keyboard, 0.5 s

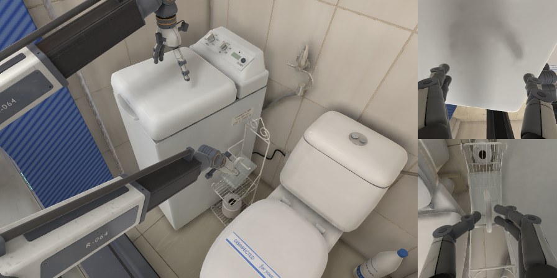R 98 887 613, 39 83 41, -66 -6 75, 22, tips 0 -20 144, 12 19 145, -12 19 145. L -122 512 761, 0 100 0, 71 0 -71, 126, tips 0 75 145, 12 -74 147, -12 -74 147. Camera 1418, 1 76 65, 100 -1 0

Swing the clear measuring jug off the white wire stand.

R> d3 f7 w5 z4 thumb 0 -1 2 index 0 0 1 middle 0 0 1
